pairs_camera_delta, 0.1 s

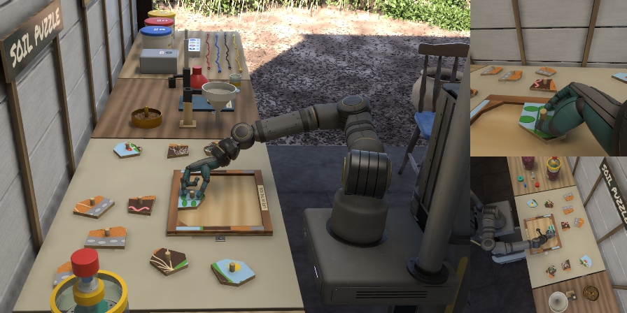R -117 100 1421, -19 94 -29, -98 -14 16, 14, tips 12 21 104, 13 59 106, 5 37 58. Base. Camera 1630, 3 -89 -46

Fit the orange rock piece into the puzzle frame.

position x=+0 y=-4 z=-2 grip=+1 thumb thumb_x=+0 thumb_y=+0 thumb_z=+0 index index_x=-1 index_y=+0 index_z=+0 middle middle_x=+0 middle_y=-1 middle_z=+3 | base forward=+0 left=+0 turn_left=+0.0
